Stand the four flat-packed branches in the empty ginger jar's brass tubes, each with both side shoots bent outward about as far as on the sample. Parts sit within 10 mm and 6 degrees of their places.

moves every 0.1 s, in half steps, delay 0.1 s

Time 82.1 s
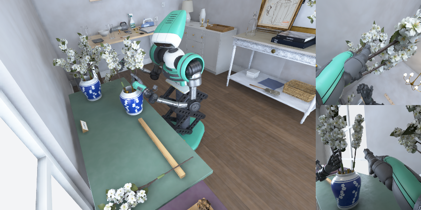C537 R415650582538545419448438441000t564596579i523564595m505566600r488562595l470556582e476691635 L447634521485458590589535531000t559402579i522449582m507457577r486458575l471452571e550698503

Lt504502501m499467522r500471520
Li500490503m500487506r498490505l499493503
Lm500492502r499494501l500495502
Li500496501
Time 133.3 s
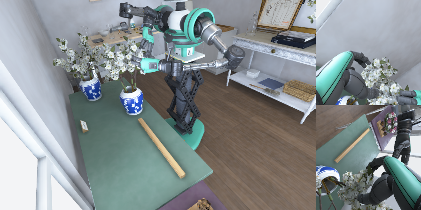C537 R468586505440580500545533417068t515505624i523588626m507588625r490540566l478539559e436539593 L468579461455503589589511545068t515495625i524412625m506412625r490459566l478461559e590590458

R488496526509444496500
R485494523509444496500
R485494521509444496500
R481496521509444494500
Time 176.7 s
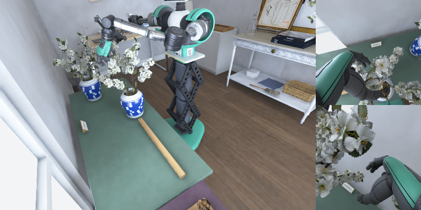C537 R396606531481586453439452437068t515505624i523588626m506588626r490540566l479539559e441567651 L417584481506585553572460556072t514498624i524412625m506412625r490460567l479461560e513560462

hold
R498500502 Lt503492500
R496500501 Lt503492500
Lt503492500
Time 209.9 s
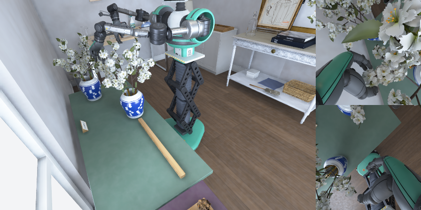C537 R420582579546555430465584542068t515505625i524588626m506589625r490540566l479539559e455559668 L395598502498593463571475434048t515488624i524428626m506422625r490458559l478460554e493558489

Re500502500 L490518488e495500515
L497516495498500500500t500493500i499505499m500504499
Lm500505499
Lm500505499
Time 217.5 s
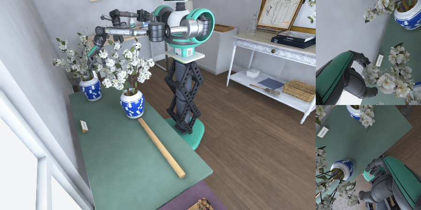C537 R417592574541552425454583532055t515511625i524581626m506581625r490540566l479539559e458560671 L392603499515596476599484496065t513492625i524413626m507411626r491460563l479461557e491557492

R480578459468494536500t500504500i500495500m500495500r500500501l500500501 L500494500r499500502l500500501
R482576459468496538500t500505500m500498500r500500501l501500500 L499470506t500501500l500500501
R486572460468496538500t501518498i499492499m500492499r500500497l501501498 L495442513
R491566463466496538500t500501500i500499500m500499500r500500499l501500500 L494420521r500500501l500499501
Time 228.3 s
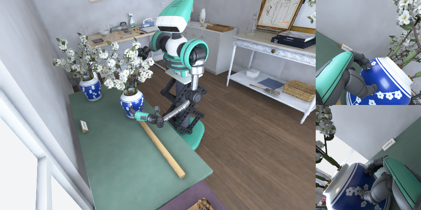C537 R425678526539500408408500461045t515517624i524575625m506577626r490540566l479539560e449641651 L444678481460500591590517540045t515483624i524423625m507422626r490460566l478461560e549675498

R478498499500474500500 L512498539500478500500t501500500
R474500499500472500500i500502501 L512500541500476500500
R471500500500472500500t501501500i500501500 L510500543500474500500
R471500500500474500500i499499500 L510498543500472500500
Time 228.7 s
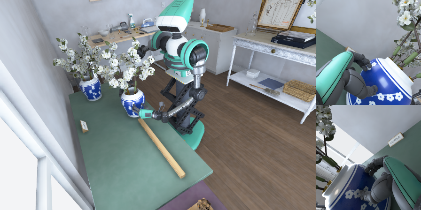C537 R421677526555500416416500445048t514515624i524579626m506577626r490540566l479539560e442636646 L447677485446500584583517554047t515486624i524423626m506425625r490460566l478461560e557677508

R474500499500474500500 L510498541500472500500t500495500
R474500497500474500500t501503500 L506498538500474500500t500496500
R476498497502476500500t501503500 L505500534500476502500t500492500i500502500m500501500l501500499
R478500496502478500500t501503500 L503498533500476502500t500487499i499505499m500503499r500500497l501500497
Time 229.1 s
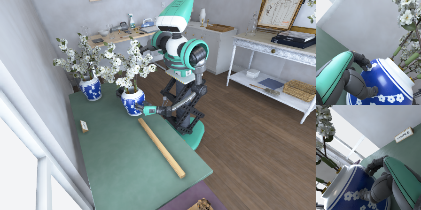C537 R416677526569500428428499431046t515516624i524577626m506577626r490540566l479539560e436633638 L450677491432500573572517567050t515489624i524423626m506424625r490460566l478461560e564676523

R480500496500480500500t500501500 L502498531500478500500t500484499i499506499m500505499
R484502497500484498500 L498498530500480500500t500494500i500498500m500498500r500500501l500500501
R488500498500488500500t500499500 L495500525502482500500t500495500r500500502l500500502
R498500502500500500500 L498500500500500500500t500497500
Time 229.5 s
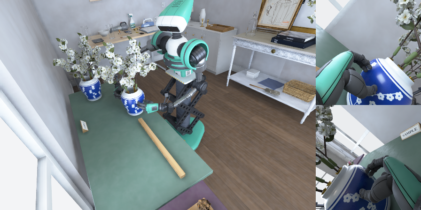C537 R414677526577500436436500423045t515518624i524577626m506577626r490540566l479539560e433633630 L452678495425501566565518574043t515484624i523426625m506426625r490460565l479461558e568673533

Rt500499500
hold
R500500500 Lt500499500
hold
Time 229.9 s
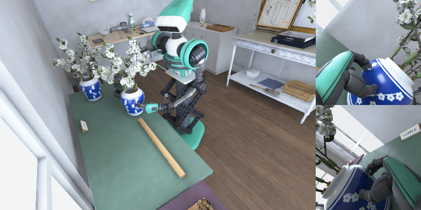C537 R413677526577500436436500423045t515517624i524577626m506577626r490540566l479539560e433632630 L451678494425501566565518574044t515483624i524423625m506424625r490460566l479461559e568673533

R500500502t500498500i500502500m500502500 L500500500t500501500i500498500m500498500
R489500512t500492500i500507500m500508500 L509500486t500508500i500493500m500492500e512502482
R478500528t500489500i500511500m500511500 L521500468t500514500i500489500m500488500e526504461
R473496543500504500500 L529498449500502500500t500511500e538504434
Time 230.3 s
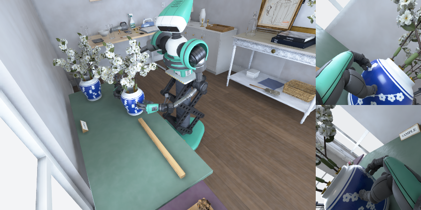C537 R412677527577500436436500423054t515513624i524581626m506581626r490540566l479539560e433632630 L452678493425501566565518574052t515486624i524420625m506419625r490460566l479461559e568673532

R479492555500508500500 L533494437500504500500e542500417
R486488569500514500500 L533486427500510500500i500498500e539494400
R494484578500518500500t500499500 L533480421500514500500e527492397
R501482584500522500500 L529476418500518500500e509490406
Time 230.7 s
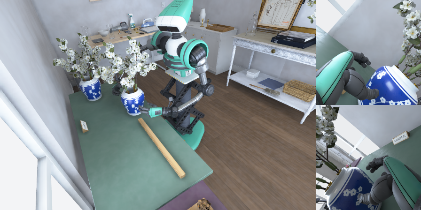C537 R408676539572500430430500428067t515506624i524588626m506588626r490540566l479539560e435630638 L459676480428501569568518571068t515495624i524412625m506412625r490460566l479461559e576673516

R505480583500522500500 L529474420500518500500e497490418
R507480577500522500500 L526472424500518500500e491488425
R506484569498520500500 L525476430500516500500
R506486558498516500500 L518480440500514500500
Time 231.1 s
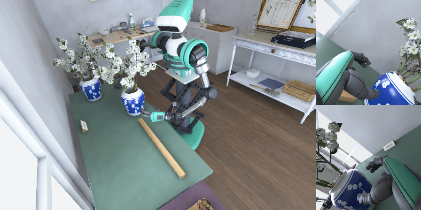C537 R408672555560501420420500440068t515505624i524588626m506588626r490540566l479539560e442623654 L465670464437501578577518562068t515495624i524412625m506412625r490460566l479461559e577671498

R504488548500514500500 L516484452500512500500
R502492529 L508490471500508500500
hold
L500500500
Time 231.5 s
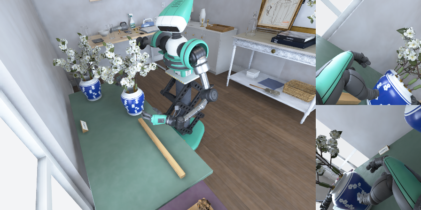C537 R409670563553501415415500447068t515505624i524588626m506588626r490540566l479539560e447618662 L468668455443501582581518556068t515495624i524412625m506411625r490460566l479461559e574669489

hold
hold
hold
hold
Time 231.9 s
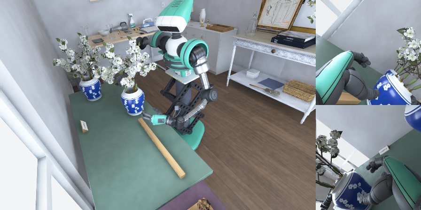C537 R408670563553500415415500447068t515505624i524588626m506588626r490540566l479539560e447618662 L468668456443501582581518556068t515495624i524412625m506411625r490460566l479461559e574669489

hold
hold
hold
hold
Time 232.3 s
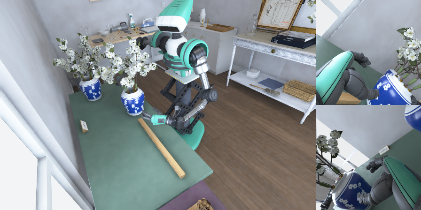C537 R408670563553500415415500447068t515505624i524588626m506588626r490540566l479539560e447618662 L468668456443501582581518556068t515495624i524412625m506411625r490460566l479461559e574669489

done
